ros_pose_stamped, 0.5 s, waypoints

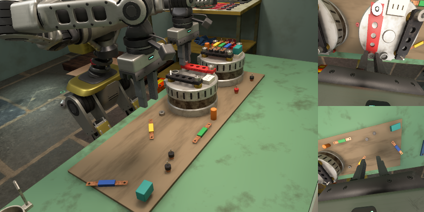R 510 -290 1033, 0 0 -100, 3 -100 0, 31. L 402 34 989, 0 0 -100, -10 -99 0, 18. Base. Camera 890 -689 1338, -56 64 -52, 79 61 -10
right_pose: {position: {x: 0.5102, y: -0.2904, z: 1.0326}, orientation: {x: -1.000, y: -0.015, z: 0.001, w: 0.001}}
right_gripper: {position: 0.0311}
left_pose: {position: {x: 0.4021, y: 0.0341, z: 0.9894}, orientation: {x: -0.999, y: 0.052, z: 0.002, w: 0.000}}
left_gripper: {position: 0.0180}
base: {forward: 0.0000, left: 0.0000, turn_left: 0.000}

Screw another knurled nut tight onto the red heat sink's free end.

right_pose: {position: {x: 0.5105, y: -0.2902, z: 1.0330}, orientation: {x: -1.000, y: -0.015, z: 0.001, w: 0.001}}
left_pose: {position: {x: 0.4024, y: 0.0350, z: 0.9903}, orientation: {x: -0.864, y: 0.504, z: 0.001, w: 0.001}}
left_gripper: {position: 0.0122}
